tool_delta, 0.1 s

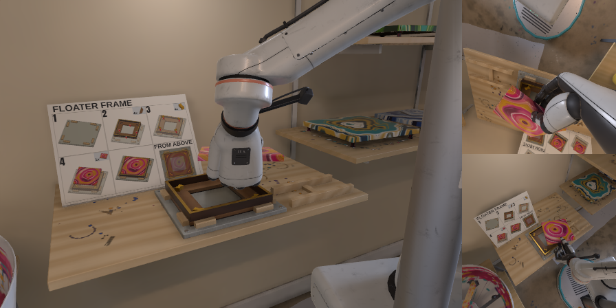R 18 233 725, -9 22 97, 0 98 -22, 8, tips 24 55 174, 33 85 177, 9 85 176, -14 61 79, -31 59 72. Base. Camera 1240, -1 30 95, 100 2 0

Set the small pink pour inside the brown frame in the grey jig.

R499500499500500500492t502529487i498486495m499489495r500500500l501500500 B491543476
